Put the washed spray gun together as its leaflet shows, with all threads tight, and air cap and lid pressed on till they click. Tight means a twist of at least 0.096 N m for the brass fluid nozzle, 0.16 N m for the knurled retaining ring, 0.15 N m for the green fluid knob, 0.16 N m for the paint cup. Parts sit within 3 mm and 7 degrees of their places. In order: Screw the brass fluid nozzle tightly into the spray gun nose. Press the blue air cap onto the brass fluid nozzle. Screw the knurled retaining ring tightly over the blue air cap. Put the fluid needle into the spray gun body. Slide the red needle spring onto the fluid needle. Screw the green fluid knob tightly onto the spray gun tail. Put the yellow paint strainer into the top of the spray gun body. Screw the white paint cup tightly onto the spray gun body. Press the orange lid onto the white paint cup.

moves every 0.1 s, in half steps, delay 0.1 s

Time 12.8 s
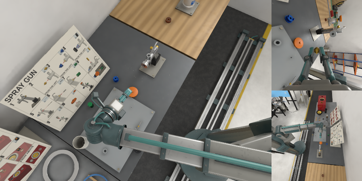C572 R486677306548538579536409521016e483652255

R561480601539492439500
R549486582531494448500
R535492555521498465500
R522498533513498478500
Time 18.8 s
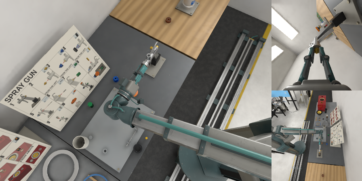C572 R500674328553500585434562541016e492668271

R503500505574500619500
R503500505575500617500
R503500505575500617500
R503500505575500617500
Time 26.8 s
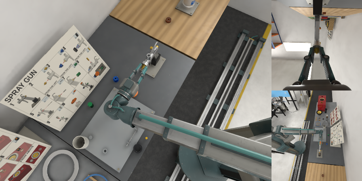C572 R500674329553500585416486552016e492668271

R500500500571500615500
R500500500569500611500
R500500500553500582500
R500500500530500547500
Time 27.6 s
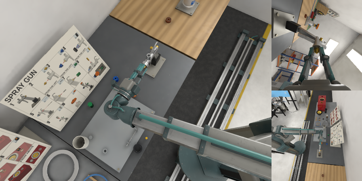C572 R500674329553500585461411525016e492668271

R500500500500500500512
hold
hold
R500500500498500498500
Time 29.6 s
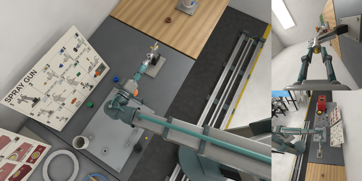C572 R500674328553500585490599506028e492668272

R500500500432500394500
R500500500432500394500
R500500500432500392500
R500500500432500392500
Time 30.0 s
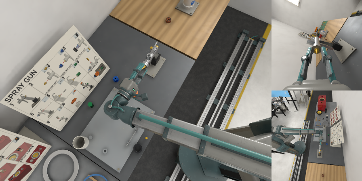C572 R500674328553500585551580468028e492668272

R500500500432500392500
R500500500434500396500
R500500500450500422500
R500500500472500456500
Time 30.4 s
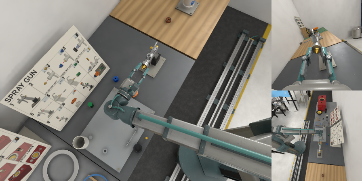C572 R500674328553500585583518448028e492668272

hold
R500500500498500498472
hold
hold
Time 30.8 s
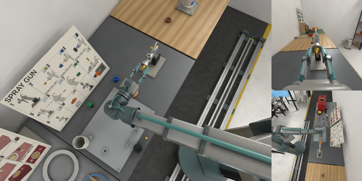C572 R500674328553500585585504447027e492668272

hold
hold
hold
R500500500502500502500
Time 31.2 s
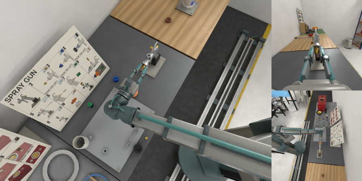C572 R500674329553500585585504447016e492667272

R500500500518500529500
R500500500540500562500
R500500500558500591500
R500500500567500602500
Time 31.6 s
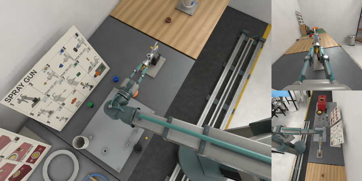C572 R500674329553500585578538451016e492668272

R500500500568500606500
R500500500568500606500
R500500500568500608500
R500500500568500608500
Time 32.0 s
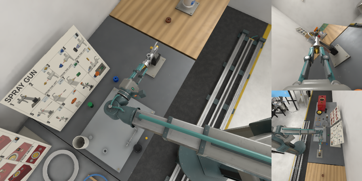C572 R500674329553500585542587474016e492668272

R500500500568500608500
R500500500568500606500
R500500500568500606500
R500500500568500606500
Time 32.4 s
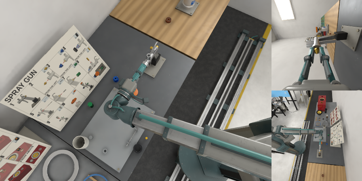C572 R500674329553500585479597513016e492668272

R500500500568500606500
R500500500568500608500
R500500500568500608500
R500500500568500608500
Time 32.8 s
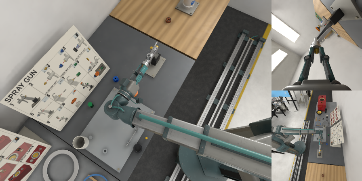C572 R500674329553500585428554544016e492667272

R500500500568500606500
R500500500568500606500
R500500500568500606500
R500500500568500608500
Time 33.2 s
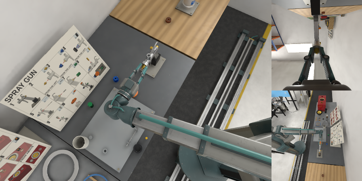C572 R500674329553500585417481552016e492668272

R500500500568500608500
R502500500566500606500
R502500500550500578500
R500500500528500544500
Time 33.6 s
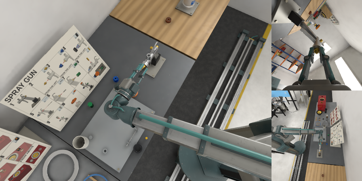C572 R500674329553500585450419531016e493667272

hold
hold
hold
R500500500500502498514
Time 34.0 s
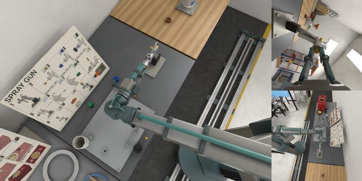C572 R500674329553500585461411524016e493668272

R500500500500502498512
hold
R500500500500500500500
R500500500498500498500
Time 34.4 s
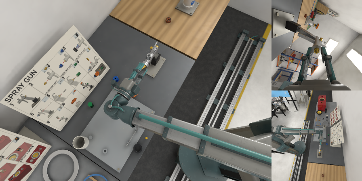C572 R500674329553500585460412525028e492668272

R500500500482500471500
R500500500460500438500
R500500500442500409500
R500500500434500396500
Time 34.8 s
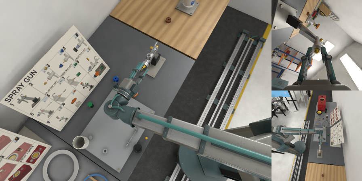C572 R500674329553500585437433539028e492668272

R500500500432500394500
R500500500432500394500
R500500500432500394500
R500500500432500392500
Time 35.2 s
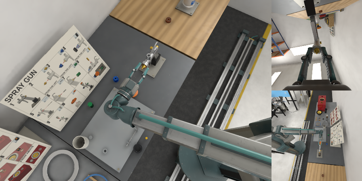C572 R500674329553500585415502553028e492668272

R500500500432500392500
R500500500432500392500
R500500500432500394500
R500500500432500394500
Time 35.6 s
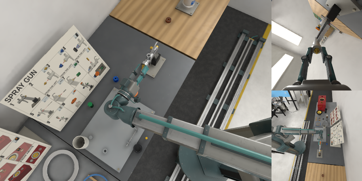C572 R500674329553500585446577534028e492668272

R500500500432500394500
R500500500432500392500
R500500500432500392500
R500500500432500392500
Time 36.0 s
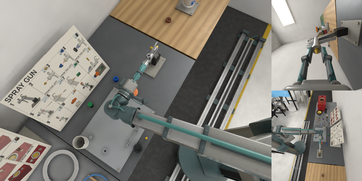C572 R500674329553500585498600501028e492668272

R500500500432500394500
R500500500434500394500
R500500500434500394500
R500500500432500392500
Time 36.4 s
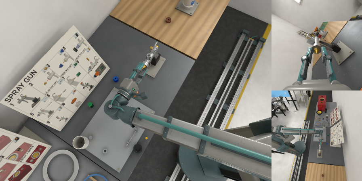C572 R500674329553500585557574465028e492668272

R500500500432500392500
R500500500434500394500
R500500500450500422500
R500500500472500456500
